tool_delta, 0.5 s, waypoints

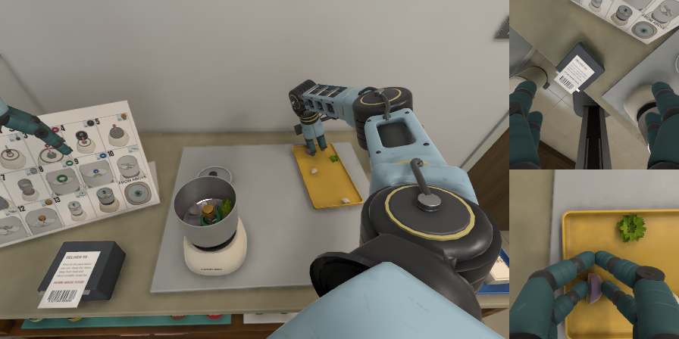R 216 571 646, 34 94 5, 13 0 -99, 0, tips 18 -6 131, 19 7 131, -19 15 131, -19 -13 131. L -380 277 278, 0 100 0, 69 0 72, 112, tips 19 66 131, 19 -66 131, -19 -66 131, -19 66 131. Base. Head -46 46. Camera 609, 0 72 69, 100 0 0

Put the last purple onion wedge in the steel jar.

R509508473t500503499i500494498m500494498r500507497 L500500500 B500500500
